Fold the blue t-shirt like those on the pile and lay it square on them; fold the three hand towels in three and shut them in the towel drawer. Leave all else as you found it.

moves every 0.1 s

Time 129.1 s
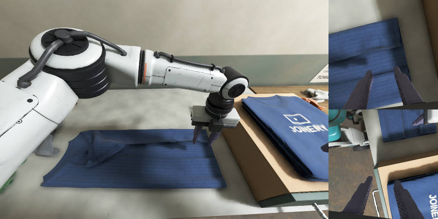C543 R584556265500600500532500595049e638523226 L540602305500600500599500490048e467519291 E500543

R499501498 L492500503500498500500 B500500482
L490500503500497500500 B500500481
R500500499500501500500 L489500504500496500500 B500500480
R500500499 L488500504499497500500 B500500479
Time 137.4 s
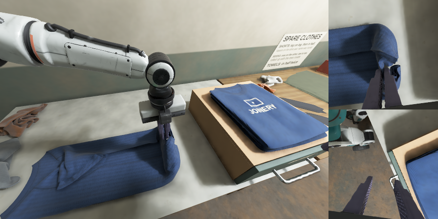C543 R585555266500600500531500595049e638523226 L502594307505600502597495524006e428508291 E500543

L482482495500500499500
L481483495499500499500
L481482496500500499500
L480482496500500499500
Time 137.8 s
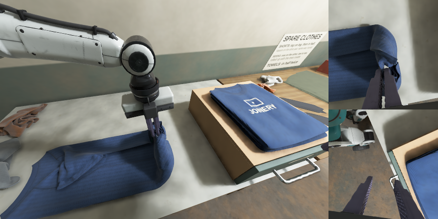C543 R585555266500600500531500595049e638523226 L493586305507600502597493524006e418505286 E500543

L481483495500500499500
L484487496500500499500e483494489
L488491497
hold
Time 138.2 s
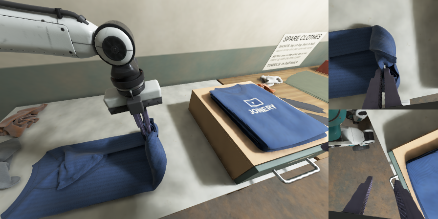C543 R585555266500600500531500595049e638523226 L487581303508600502597491524006e410503282 E500543

L499499500
hold
hold
hold
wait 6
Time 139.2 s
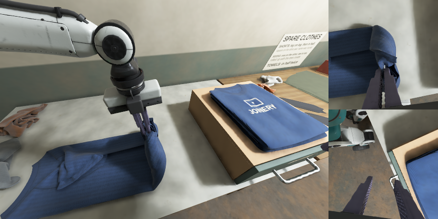C543 R585555266500600500531500595049e638523226 L487581303508600502597492524006e409503282 E500543

L495496499500500499500
L489491498500500498500
L484487496501500498500
L480484495501500497500
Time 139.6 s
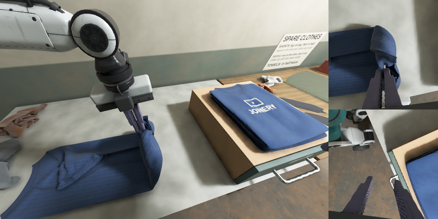C543 R585555266500600500531500595049e638523226 L481576302511599503597489523006e404503278 E500543

L478483495500500497500
L478482495500500497500
L478482495500500497500
L479483495500500497500
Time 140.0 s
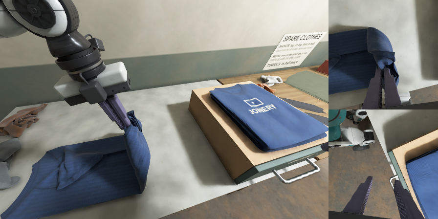C543 R585555266500600500531500595049e638523226 L473569300516599504596484524006e392505270 E500543

L479483495501500498500e481502480
L478483495501500498500e482502479
L478482495500500497500
L478482495500500497500
